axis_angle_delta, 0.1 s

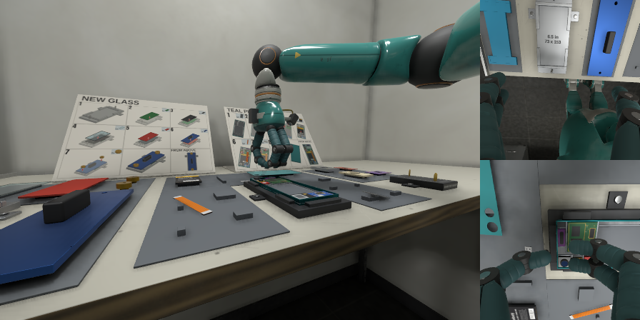R 505 -230 42, 0 0 -100, -100 -5 0, 18, tips 0 -18 130, 12 17 131, -12 17 131. L 367 217 214, 0 0 -100, 0 -100 0, 126, tips 0 75 145, 12 -74 147, -12 -74 147. Base. Camera 178 -34 90, 93 -36 -8, -36 -93 0

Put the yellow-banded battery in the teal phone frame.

right position: 1.5 2.8 0.8; rotation: 0.00 0.00 1.00 12.7; gripper: 5.3; thumb: 0.0 -1.8 0.4; index: 0.0 1.8 0.5; middle: 0.0 1.9 0.5
left position: 0.0 0.0 0.0
base: 0.0 0.0 0.0
